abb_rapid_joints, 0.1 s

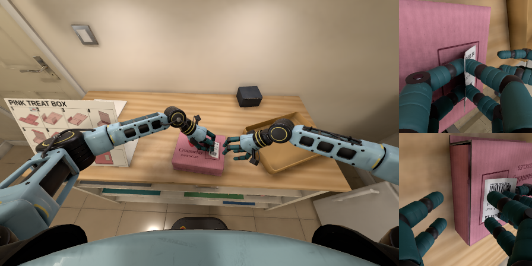R joints 60 66 -86 116 91 -46 -41, 410 -136 79, 9 57 -82, 12 81 58, 49, tips 19 -33 131, 19 32 131, -19 32 131, -19 -32 131. L joints 60 28 -81 90 -88 54 -48, 440 -52 78, -10 -63 -77, -12 -76 64, 0, tips 19 5 130, 19 -5 130, -19 -5 131, -19 5 131. Torso joints 787. Base. Head 0 54. Camera 127 -1 617, 58 0 -81, 0 -100 0
T_ROB_R: MoveAbsJ [60.3,66.1,-85.8,116.2,91.5,-45.6,-41.0], vmax, fine, tool0;
T_ROB_R: g_MoveTo 48.8;
T_ROB_R: Set_thumb [18.7,-32.6,130.6];
T_ROB_R: Set_index [18.6,32.4,130.7];
T_ROB_R: Set_middle [-18.6,32.2,131.3];
T_ROB_R: Set_ring [-18.6,-32.2,130.8];
T_ROB_L: MoveAbsJ [59.9,28.2,-81.4,90.3,-87.8,54.0,-48.3], vmax, fine, tool0;
T_ROB_L: g_MoveTo 0.0;
T_ROB_L: Set_thumb [18.6,4.6,129.5];
T_ROB_L: Set_index [18.6,-5.3,130.1];
T_ROB_L: Set_middle [-18.6,-4.7,130.5];
T_ROB_L: Set_ring [-18.6,4.9,130.6];
Set_torso [787.1];
Set_base [0.0,0.0,0.0];
Set_head [0.1,54.4];

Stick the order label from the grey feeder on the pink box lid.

T_ROB_R: MoveAbsJ [61.6,63.6,-88.3,115.2,89.8,-44.2,-38.8], vmax, fine, tool0;
T_ROB_R: g_MoveTo 49.2;
T_ROB_R: Set_thumb [18.7,-32.8,130.6];
T_ROB_R: Set_index [18.6,32.7,130.7];
T_ROB_R: Set_middle [-18.6,32.5,130.8];
T_ROB_R: Set_ring [-18.6,-32.5,130.8];
T_ROB_L: MoveAbsJ [59.9,28.2,-81.3,90.3,-87.8,54.1,-48.3], vmax, fine, tool0;
T_ROB_L: g_MoveTo 0.1;
T_ROB_L: Set_thumb [18.5,-14.9,118.0];
T_ROB_L: Set_index [18.6,26.3,105.7];
T_ROB_L: Set_middle [-18.6,29.2,102.8];
T_ROB_L: Set_ring [-18.6,-29.1,103.3];
Set_base [0.1,0.0,0.0];
